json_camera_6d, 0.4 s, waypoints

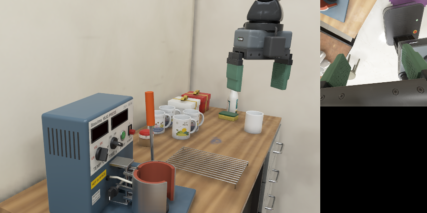R 196 -47 579, -3 96 26, 96 -5 29, 94. Camera 475, 3 -96 -26
{"arm": {"position": [0.196, -0.047, 0.579], "rotation": [-0.288, -0.261, 0.921, 0.957, -0.049, 0.285], "gripper": 0.094}}

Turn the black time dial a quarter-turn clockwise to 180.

{"arm": {"position": [0.188, -0.041, 0.582], "rotation": [-0.319, -0.297, 0.900, 0.948, -0.083, 0.308], "gripper": 0.054}}
